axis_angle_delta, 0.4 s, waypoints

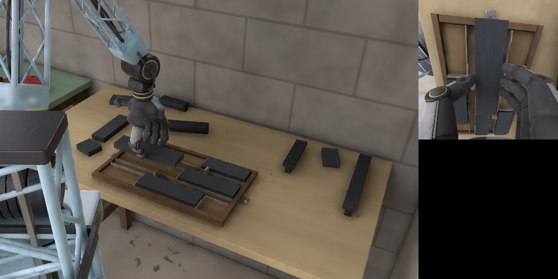R 496 -195 85, 4 -2 -100, 90 -44 4, 49, tips 0 -38 175, 30 35 178, 0 35 178, -30 35 178. Base. Camera -620 -352 836, 84 -3 -54, -2 -100 2

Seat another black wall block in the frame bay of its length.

position: -0.4 -0.4 -1.3; rotation: -0.52 0.51 -0.68 0.6; gripper: 3.5; thumb: 0.0 2.4 -0.7; index: 0.0 -1.3 -0.3; middle: 0.0 -1.4 -0.3; ring: 0.0 -1.3 -0.3
